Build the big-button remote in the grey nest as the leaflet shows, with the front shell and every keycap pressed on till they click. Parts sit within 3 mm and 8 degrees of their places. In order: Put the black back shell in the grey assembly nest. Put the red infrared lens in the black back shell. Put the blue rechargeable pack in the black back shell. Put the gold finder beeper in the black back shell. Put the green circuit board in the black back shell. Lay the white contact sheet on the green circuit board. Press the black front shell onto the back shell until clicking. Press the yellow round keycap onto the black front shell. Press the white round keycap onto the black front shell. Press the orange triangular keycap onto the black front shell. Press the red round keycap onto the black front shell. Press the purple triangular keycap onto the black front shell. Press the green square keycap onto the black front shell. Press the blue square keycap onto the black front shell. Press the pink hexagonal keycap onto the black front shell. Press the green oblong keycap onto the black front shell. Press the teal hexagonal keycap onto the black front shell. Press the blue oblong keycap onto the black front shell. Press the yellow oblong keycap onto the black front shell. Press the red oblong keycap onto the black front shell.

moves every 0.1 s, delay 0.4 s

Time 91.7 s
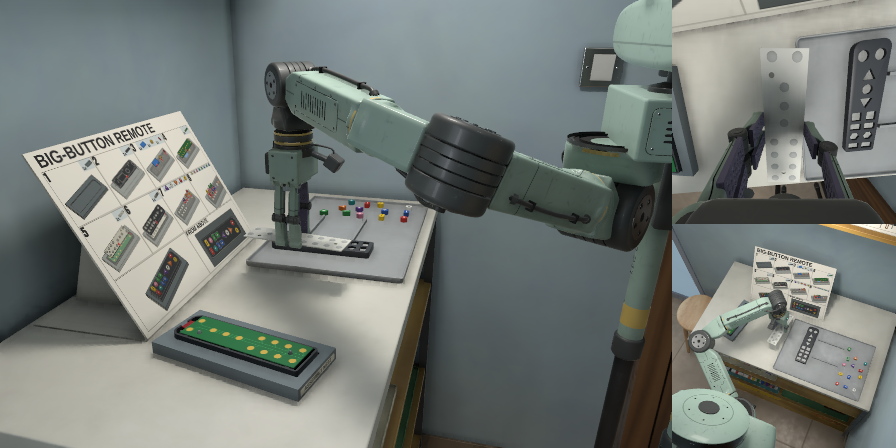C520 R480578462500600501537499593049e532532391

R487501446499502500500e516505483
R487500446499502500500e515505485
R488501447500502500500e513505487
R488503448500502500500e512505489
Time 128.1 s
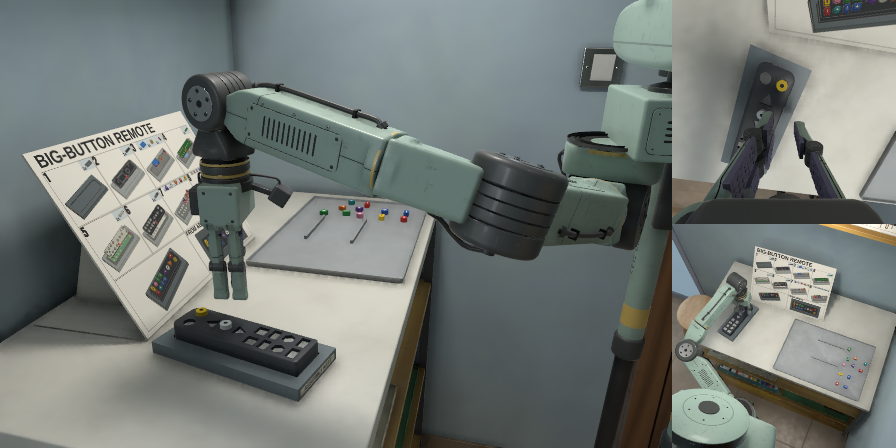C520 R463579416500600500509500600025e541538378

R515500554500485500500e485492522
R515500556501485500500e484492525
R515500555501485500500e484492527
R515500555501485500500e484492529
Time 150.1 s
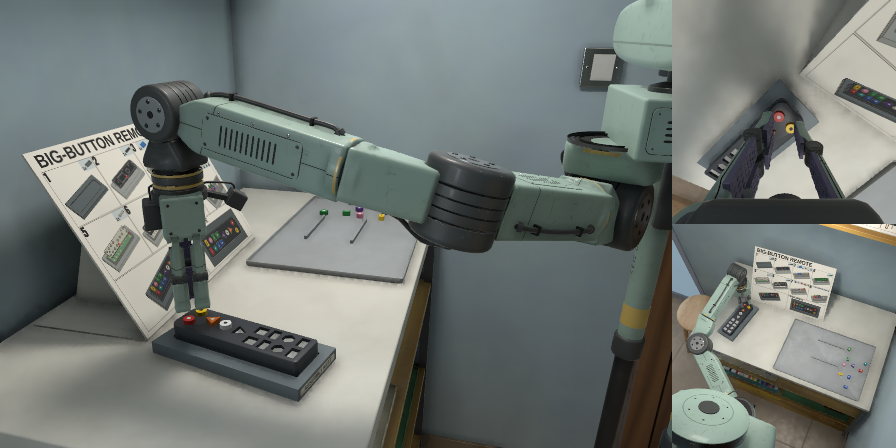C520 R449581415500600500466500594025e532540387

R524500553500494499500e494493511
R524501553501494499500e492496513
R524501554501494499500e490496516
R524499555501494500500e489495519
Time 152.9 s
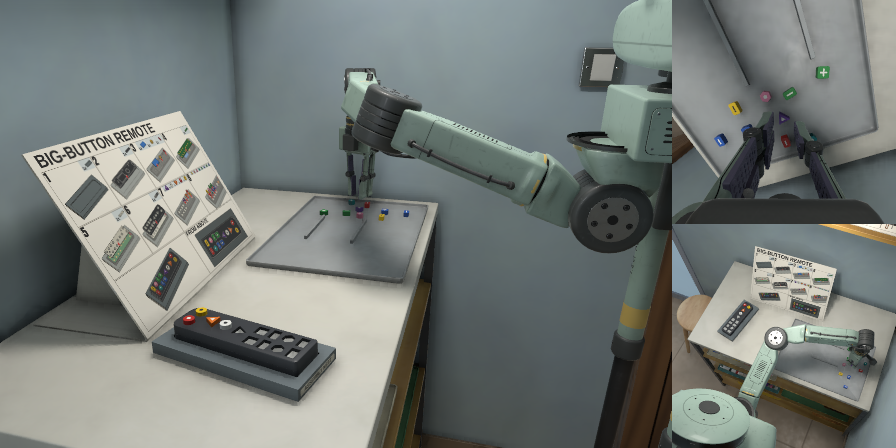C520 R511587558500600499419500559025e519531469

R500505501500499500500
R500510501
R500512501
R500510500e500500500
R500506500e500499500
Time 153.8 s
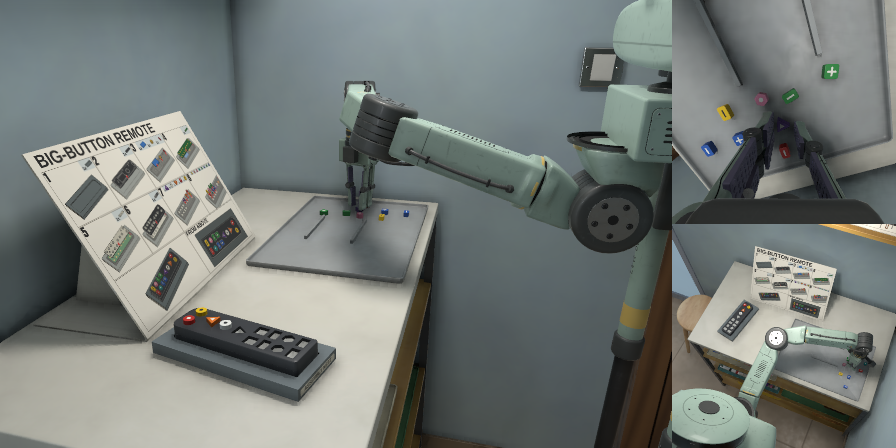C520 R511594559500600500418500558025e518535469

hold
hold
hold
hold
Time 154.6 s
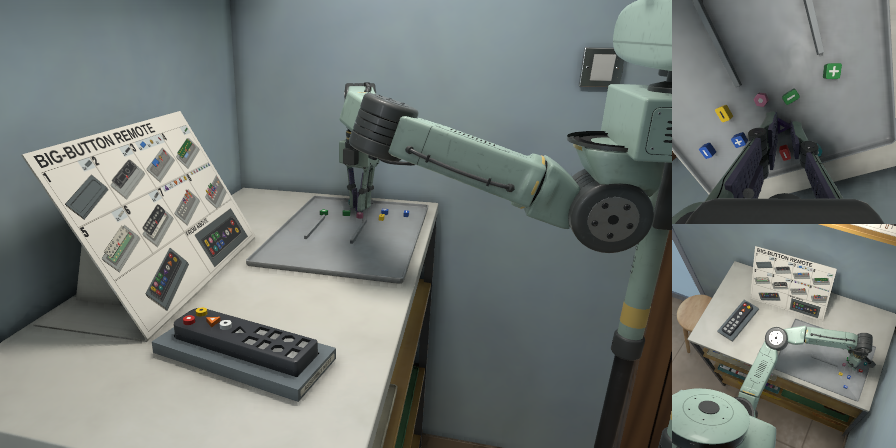C520 R511595559500600500418500558017e518535469

hold
R500491500
R499481498500501500500
R497469490500504500500
R494466479500506500500
R489471465500508500500e498484467
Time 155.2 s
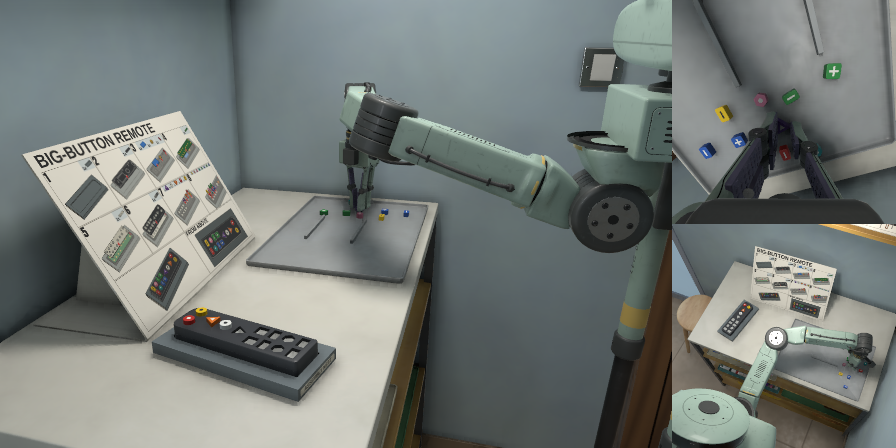C520 R511595559500600500418500558016e518535469

R485480453499509500500e496487456
R483489446499509499500e495493449
R483496445499509499500e496499448
R483500444499509499500e498502447
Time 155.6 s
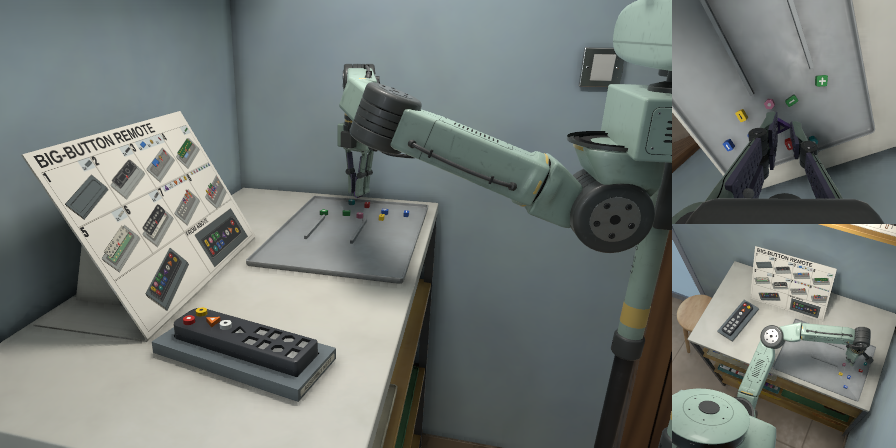C520 R510584555500600501421499562016e518530465

R483501444500509499500e501503448
R483500444500509499500
R483501445499509500500
R483501445499509500500e508507454
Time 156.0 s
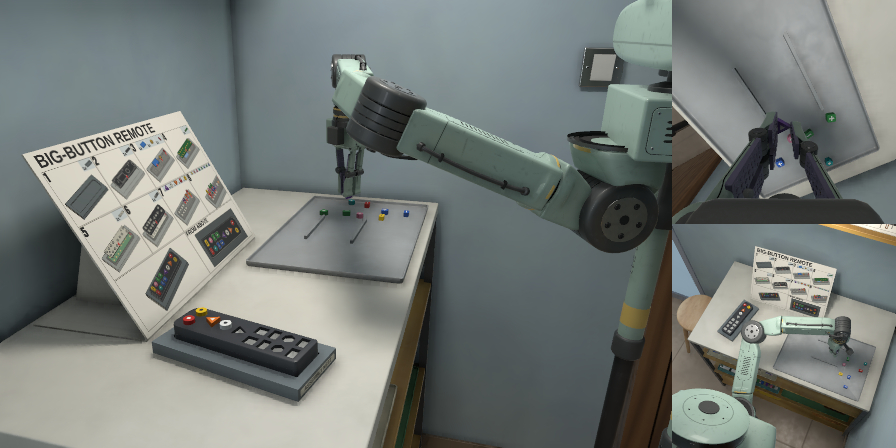C520 R504578534500600500430499571016e516527445

R483501445499508499500e511506456
R483500445499508499500e513506457
R483500445499509500500e514508459
R483500445500509500500e516508460
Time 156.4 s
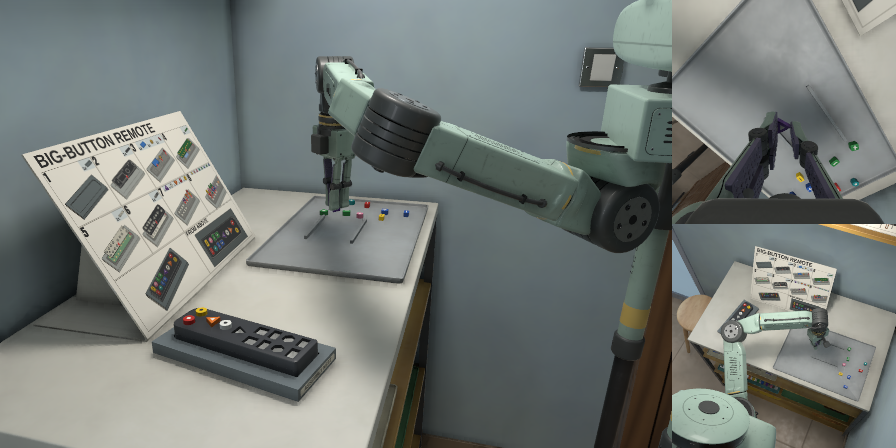C520 R496578508499600501441499581016e518529424

R483501446500509500500e517509463
R482500444499509500500e518510465
R483500444499509500500e518509469
R483500445500508499500e519508471
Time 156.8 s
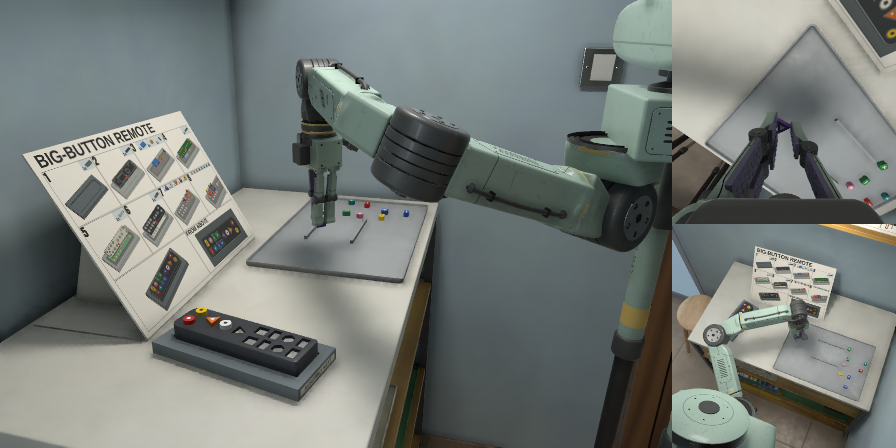C520 R490578485500600500451499587016e523532405

R483500444500509500500e519508473
R483501446500509500500e521499477
R483501445499509500500e522492480
R483499445499508500500e520496482
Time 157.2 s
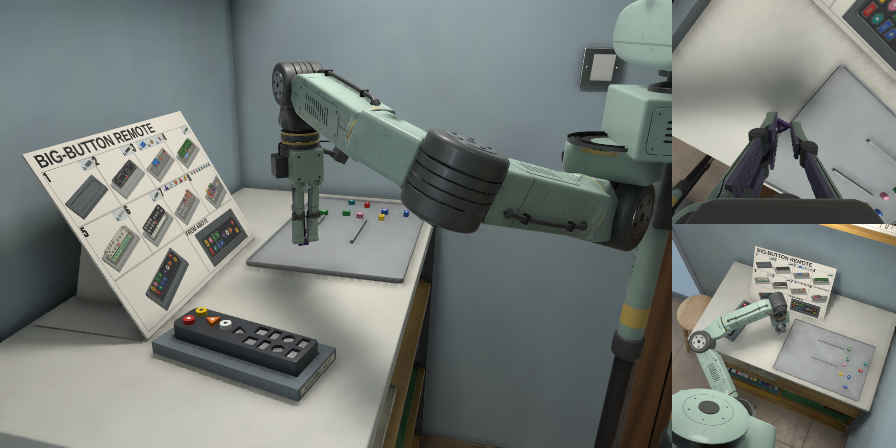C520 R483578462500600500463500593016e531536391

R483499445500509500500e516503484
R483500445500509500500e514506486
R483501446499509501500e511505489
R484502449499508501500e508506491
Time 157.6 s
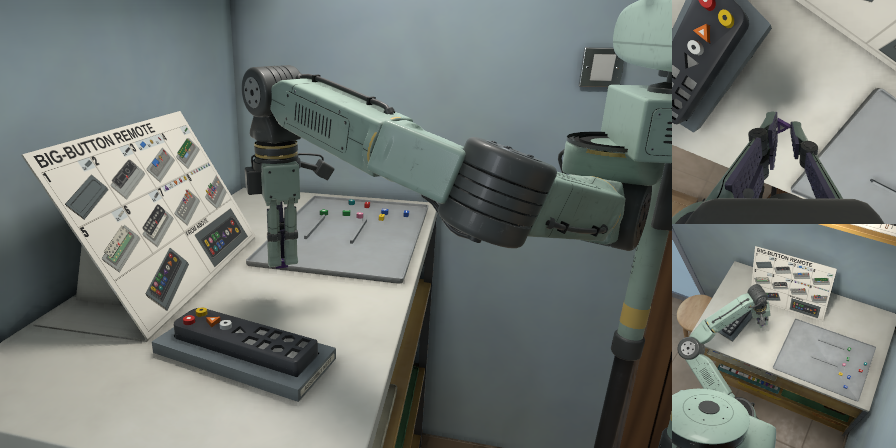C520 R477579442500600501473500596016e539536380

R486503456499507500500e505506494
R491509471500505500500e502506496
R496514487e503506496
R499511497499501501500
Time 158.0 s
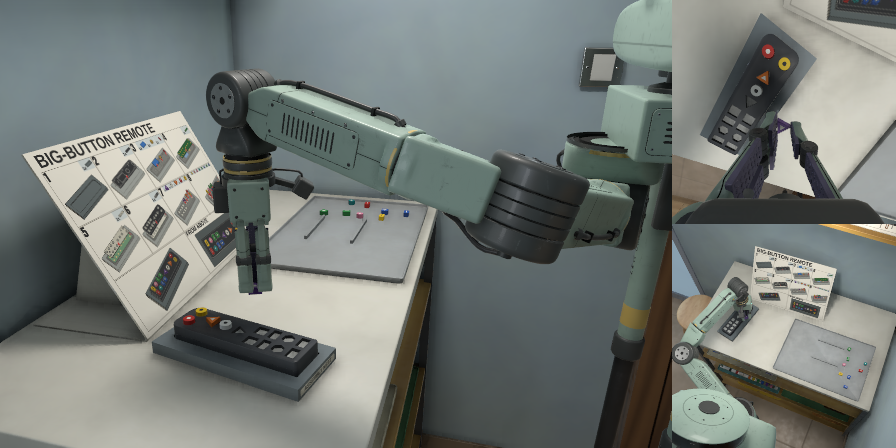C520 R470578419500600501486499599016e545538375

hold
R500500500
hold
R500501500
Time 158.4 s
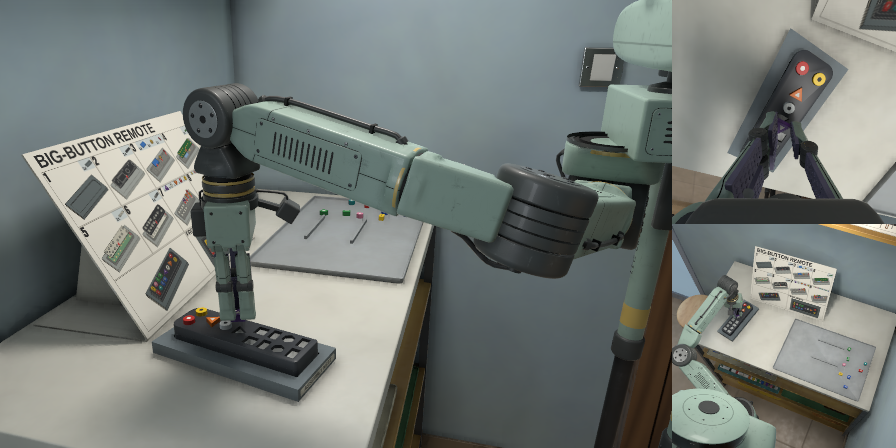C520 R466582406500600501493499600016e547541372

R500504500
R500506500
R500507500
R500506500
R500505500
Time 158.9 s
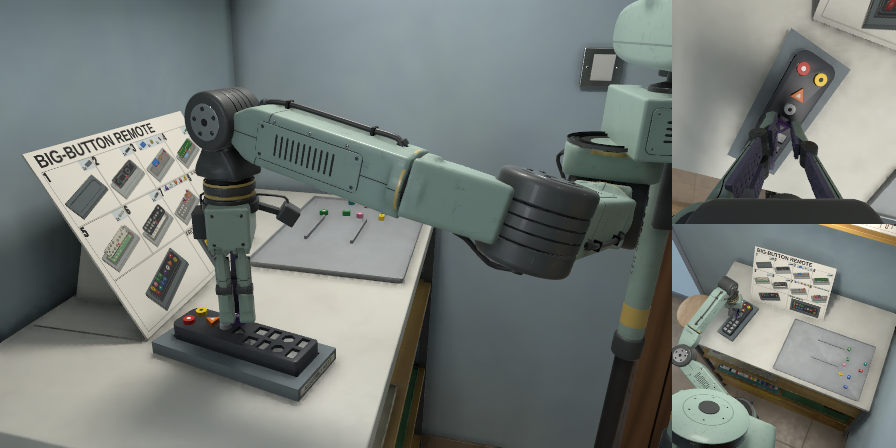C520 R466583406500600500493500600016e547541372

R500504500
R500503500
R501504500
R501505500
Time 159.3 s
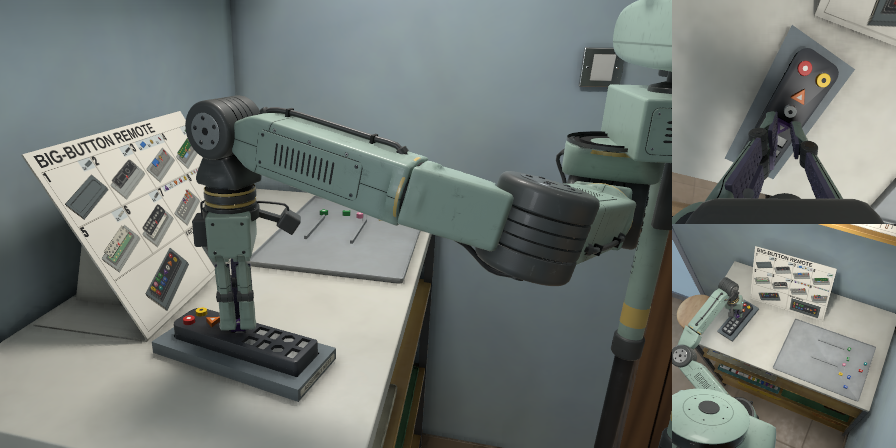C520 R466586406500600500493500600016e547542372

R500507500
R500508500
hold
hold
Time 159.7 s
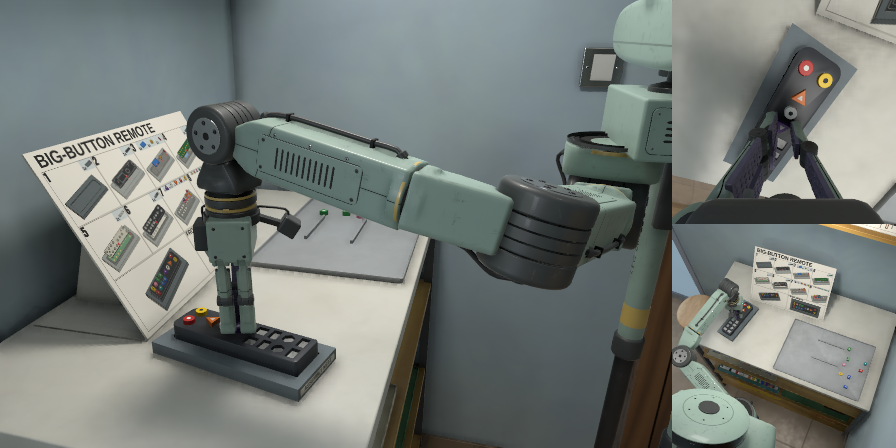C520 R466587406499600500493500600016e547543371

R500504500
R500501500500500499510
R500501500500500499505
hold
hold
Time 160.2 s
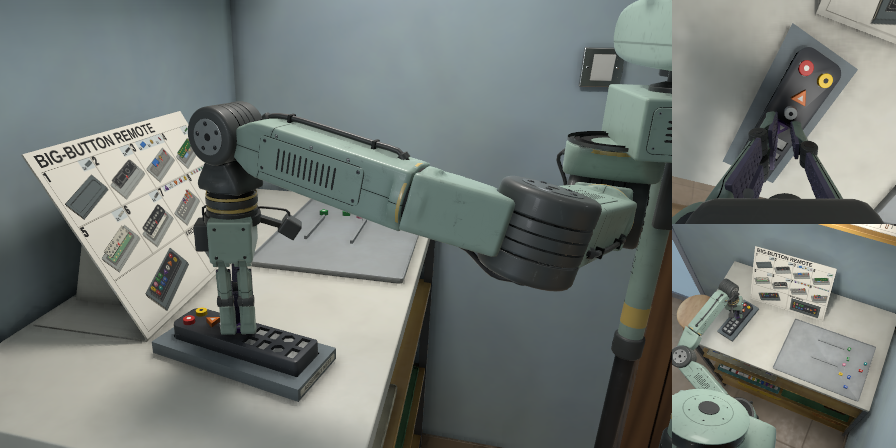C520 R466587406499600500493500600016e547544371

hold
hold
R500490500500501500500
R501482502500503500503
R502478512500508500500
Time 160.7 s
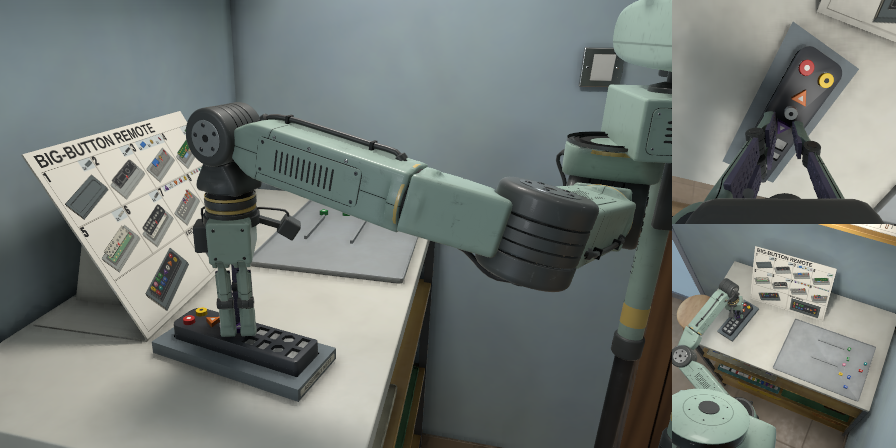C520 R466587406500600500493500600021e547544371

R504482523500513500500e495489507
R505488534500517500500e494487509
R507495540500519500500e494483511
R508500543500520500500e491488512
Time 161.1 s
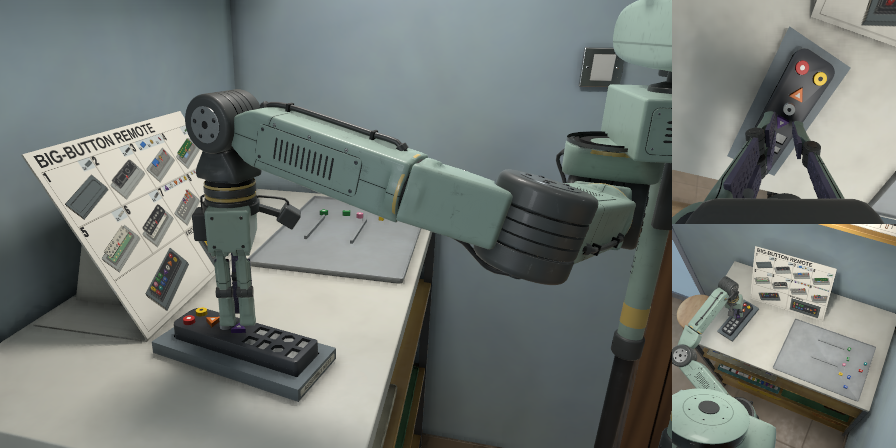C520 R466583407500600500496500600022e547542372

R508500544501520499500e488494513
R507500545501520499500e485499514
R507500544500520500500e484500515
R508500544500521500500e484501516
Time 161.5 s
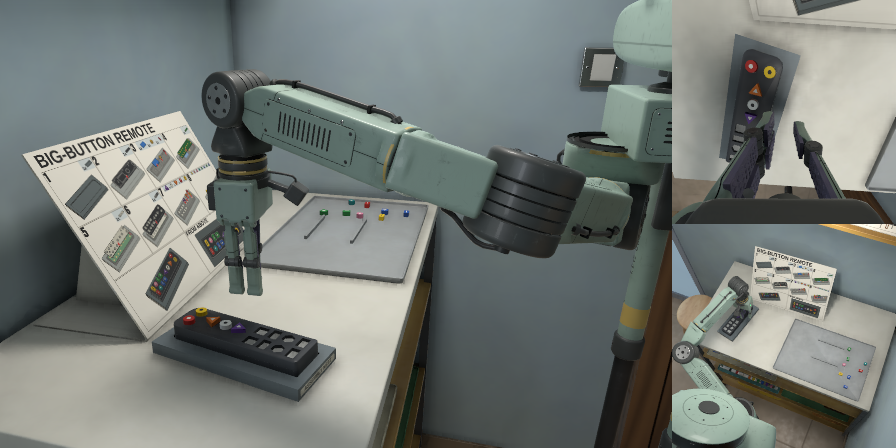C520 R468579419500600500517500599024e544537375

R508500544501520500500e484501517
R507500544501520500500e483501519
R507500544500520500500e483502520
R507500543500520500500e483501522
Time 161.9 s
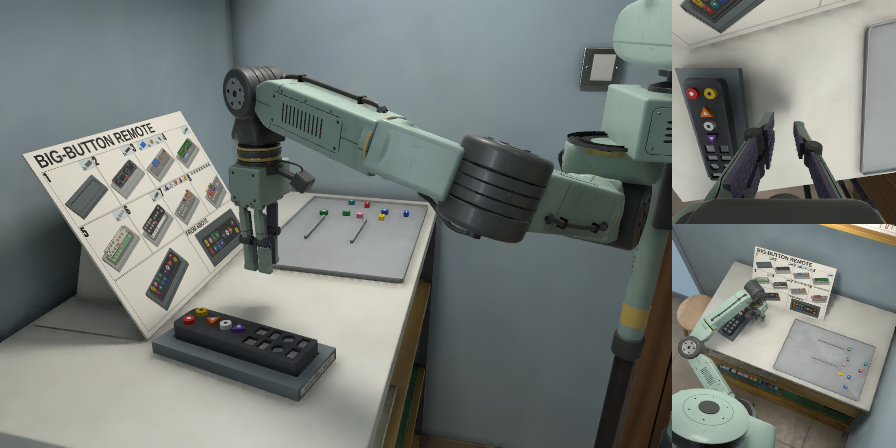C520 R471579439500600499548501588024e539535381

R508500544501520500500e483501524
R507500543501519500500e484499525
R508500544500520500500
R507500543500520500500
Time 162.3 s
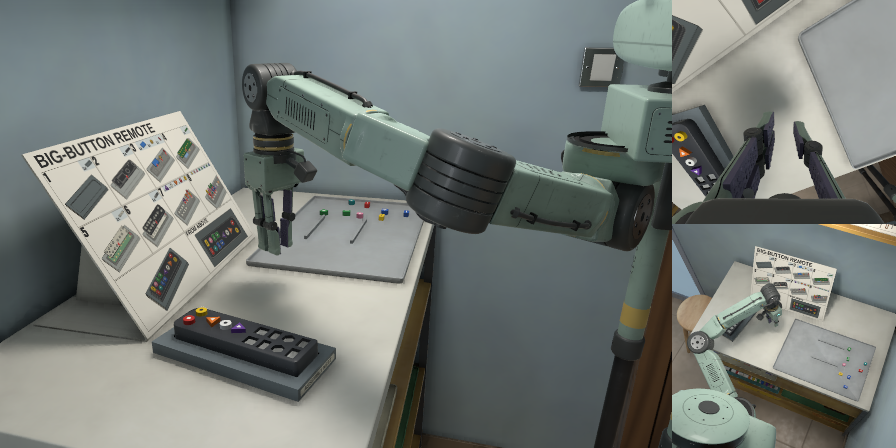C520 R474578455500600500568500573024e532536389

R508500544501520500500
R507500544501520500500e485501532
R507500544500520500500e487499533
R508500544500520500500e488499535
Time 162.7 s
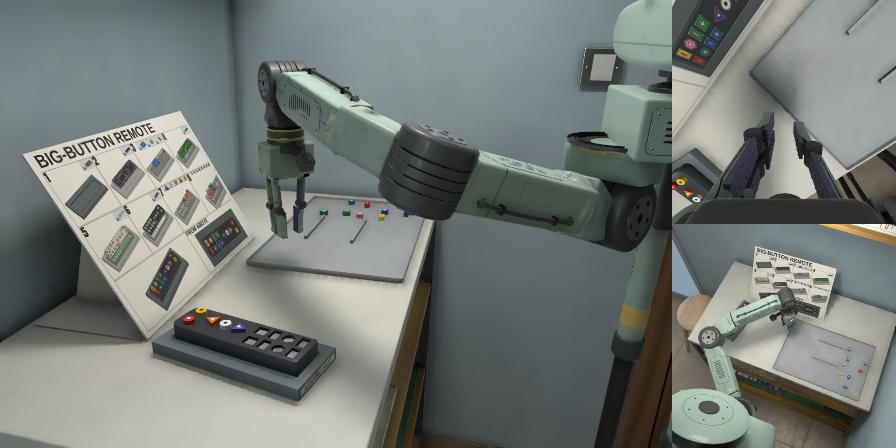C520 R477578475500600500588500548024e525535399

R508500544501519500500e489501535
R508500544501520500500e490502537
R507500544500520500500e492502538
R507500544500520501500e494501538
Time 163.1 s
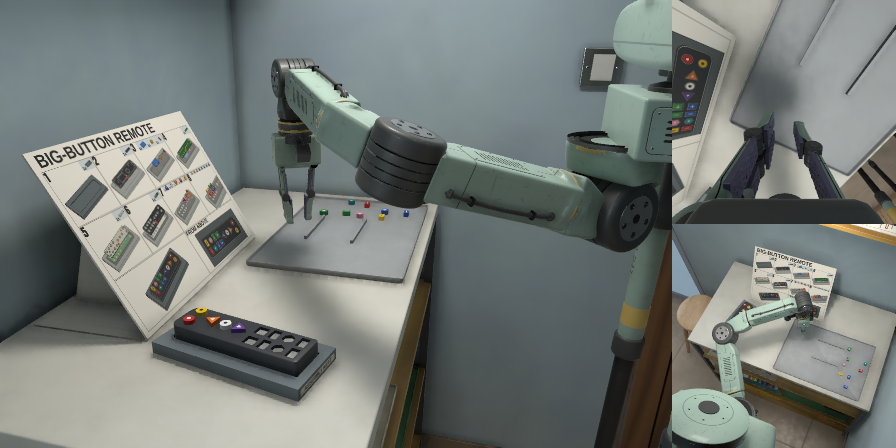C520 R480578494500600500598500521024e518536413

R508500544501520501500e496500537
R508500544501520500500
R507500543501520500500
R507500543500519500500
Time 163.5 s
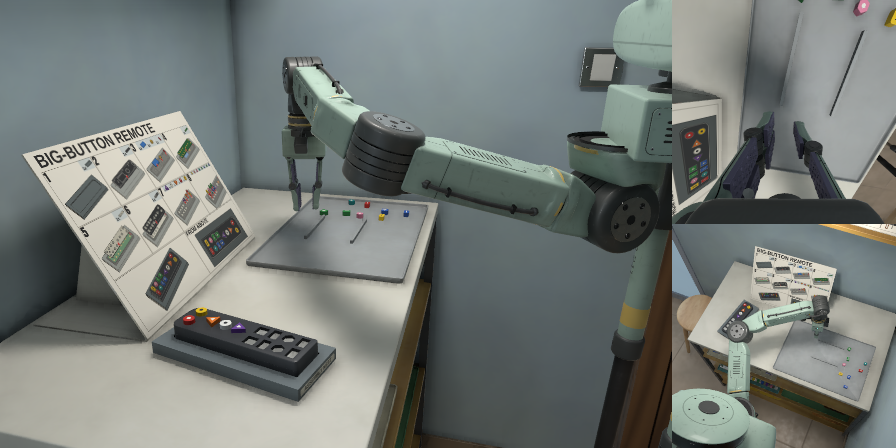C520 R483578512501600499600499493024e514537428

R508501544500520501500e504501541
R508504543501520501500e505501540
R507509541501519500500e506504537
R505517533501518500500
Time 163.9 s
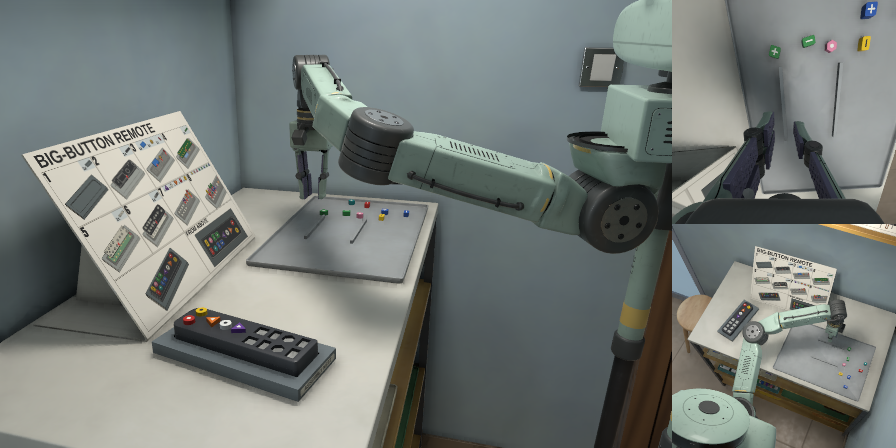C520 R486578530501600500593499464024e513537445

R504523526501516501500
R502523513500511501500
R501519505500506500500
R500511501501503500500
